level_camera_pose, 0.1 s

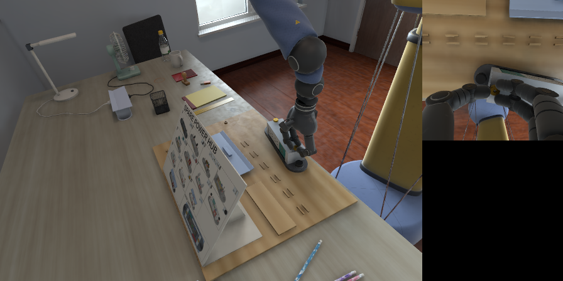R 221 627 637, -3 100 5, -36 -5 93, 7, tips 0 -15 158, 15 14 159, -15 14 160. Camera 707, -9 65 76, 99 13 0
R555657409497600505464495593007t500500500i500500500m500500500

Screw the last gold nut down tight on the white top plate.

R555657409500600505510495599000t500503499i500497499m500497499
